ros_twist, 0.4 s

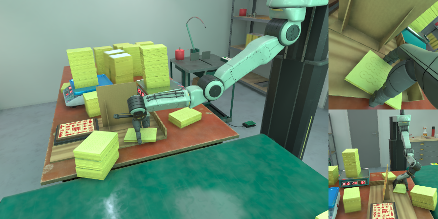R 678 -310 808, -4 -3 -100, -57 -82 5, 109, tips 19 -6 149, 31 123 150, 9 122 151, -13 49 70. Base. Camera 1111 614 1439, -48 -76 -44, -83 55 -4

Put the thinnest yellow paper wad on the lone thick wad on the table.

twist: {linear: {x: -0.004, y: 0.012, z: 0.109}, angular: {x: -0.10, y: -0.01, z: 0.27}}
gripper: {position: 0.092}
thumb: {thumb_x: 0.000, thumb_y: 0.000, thumb_z: 0.000}
index: {index_x: -0.002, index_y: -0.004, index_z: 0.000}
middle: {middle_x: -0.002, middle_y: -0.004, middle_z: -0.001}
ring: {ring_x: -0.003, ring_y: 0.006, ring_z: -0.004}
cmd_vel: {linear: {x: 0.000, y: 0.000}, angular: {z: 0.000}}
